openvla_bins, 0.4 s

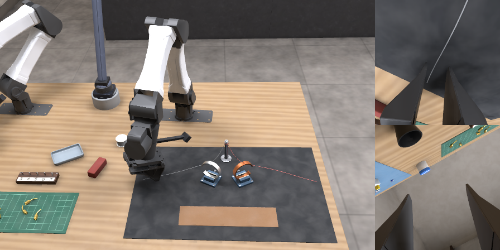R -656 -10 1242, 19 90 -39, 93 -29 -21, 75. L -94 147 1177, -16 80 58, 40 59 -70, 28. Camera 870, -4 -77 -63

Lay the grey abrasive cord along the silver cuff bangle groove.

128 128 128 128 128 128 255 129 131 125 123 129 126 0
